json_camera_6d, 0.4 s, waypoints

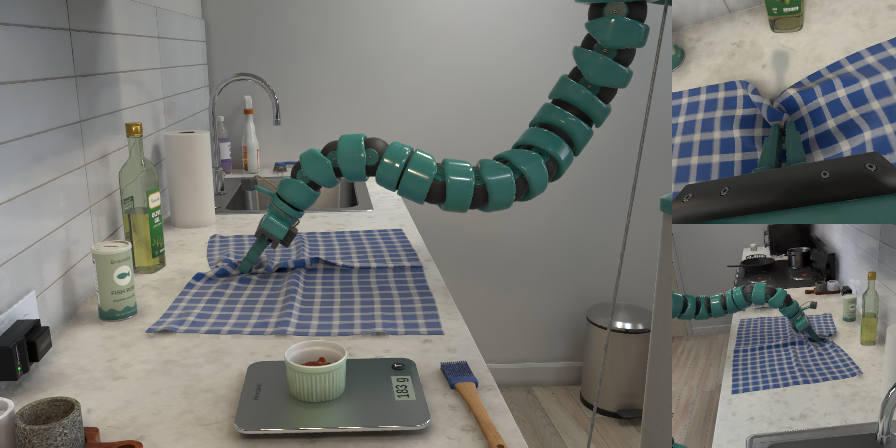R -174 79 1301, -57 80 20, -1 -25 97, 8. Camera 1327, -2 -97 -25
{"arm": {"position": [-0.174, 0.079, 1.301], "rotation": [-0.821, -0.551, -0.150, -0.008, -0.251, 0.968], "gripper": 0.008}}

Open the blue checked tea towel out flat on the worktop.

{"arm": {"position": [-0.174, 0.082, 1.302], "rotation": [-0.821, -0.551, -0.150, -0.008, -0.252, 0.968], "gripper": 0.029}}
